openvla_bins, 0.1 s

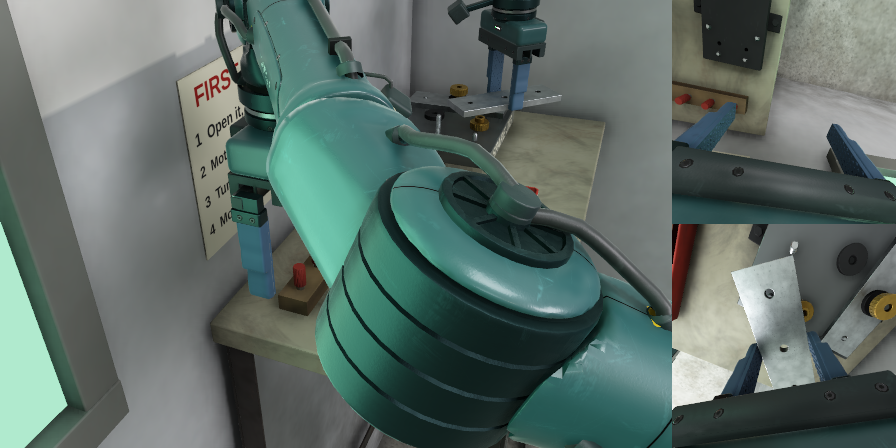R 264 -202 1004, 3 85 53, -31 -50 81, 55. L -36 18 570, 3 85 53, -41 50 -76, 110. Base. Camera 1317, -3 -85 -53

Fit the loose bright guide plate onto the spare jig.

119 128 129 129 148 140 104 128 128 128 128 128 128 255 128 128 128
